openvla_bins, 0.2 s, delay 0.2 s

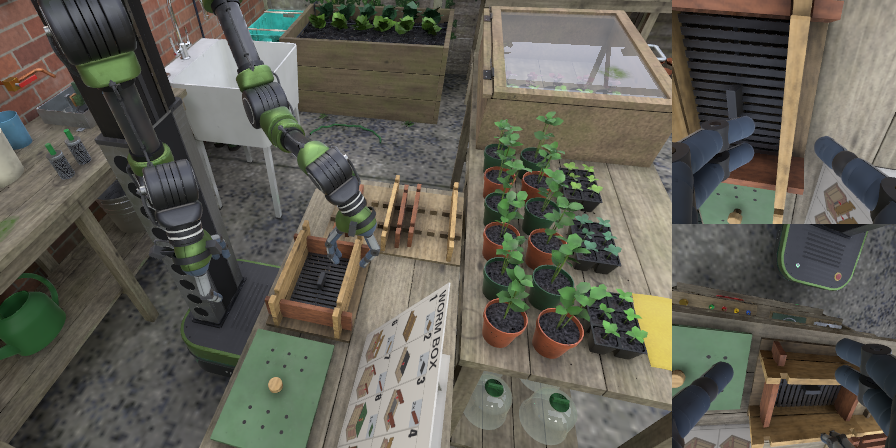R -243 104 825, 12 49 86, -8 -86 50, 79, tips 0 -49 146, 12 48 147, -12 48 147. L 34 82 949, -9 78 62, 96 23 -15, 46, tips 0 33 145, 12 -31 147, -12 -31 147. Base. Camera 864, -4 -70 -71

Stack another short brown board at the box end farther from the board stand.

159 111 145 124 112 113 92 128 133 128 128 123 128 128 123 128 118 98 147 117 114 124 202 128 129 128 128 127 128 128 127 128 128 128 128
